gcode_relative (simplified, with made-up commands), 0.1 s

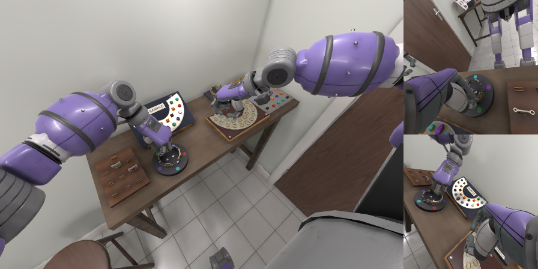R 420 -319 127, 0 0 -100, 90 44 0, 4, tips 18 33 106, 18 61 108, 6 44 74, -10 40 66. L 473 -83 46, 10 8 -99, 77 63 12, 0, tips 15 -40 124, 23 -53 125, 7 -54 125, -10 -43 55. Base. Head -34 52. Camera 149 -42 506, 51 -34 -79, -56 -83 0

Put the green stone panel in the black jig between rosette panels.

G4 P0
